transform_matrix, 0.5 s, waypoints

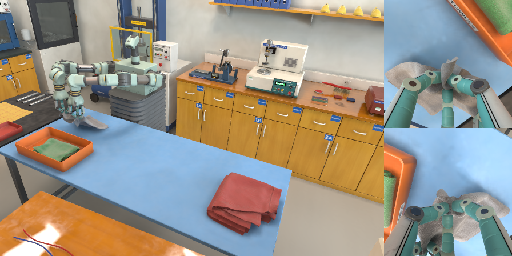R 582 -173 134, 6 5 -100, -99 8 -6, 6, tips 0 -5 145, 10 9 146, -13 7 145. L 585 -51 129, 7 -6 -100, 95 -29 8, 8, tips 0 5 146, 11 -9 147, -14 -9 142. Base. Camera 1616 1232 940, -79 -36 -50, -45 89 5
right matrix: -0.080 -0.995 0.064 0.582 -0.995 0.083 0.046 -0.173 -0.052 -0.060 -0.997 0.134; gripper: 0.006; thumb: 0.000 -0.005 0.145; index: 0.010 0.009 0.146; middle: -0.013 0.007 0.145
left matrix: 0.289 0.955 0.069 0.585 0.957 -0.286 -0.055 -0.051 -0.033 0.082 -0.996 0.129; gripper: 0.008; thumb: 0.000 0.005 0.146; index: 0.011 -0.009 0.147; middle: -0.014 -0.009 0.142
base: 0.000 0.000 0.000

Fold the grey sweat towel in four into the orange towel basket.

right matrix: -0.088 -0.990 0.114 0.609 -0.994 0.095 0.056 -0.158 -0.066 -0.109 -0.992 0.112; gripper: 0.036; thumb: 0.000 0.023 0.123; index: -0.026 -0.015 0.110; middle: 0.023 -0.013 0.113
left matrix: 0.282 0.950 0.137 0.616 0.959 -0.282 -0.020 -0.035 0.019 0.137 -0.990 0.110; gripper: 0.034; thumb: 0.000 -0.026 0.121; index: -0.028 0.016 0.109; middle: 0.013 0.008 0.121
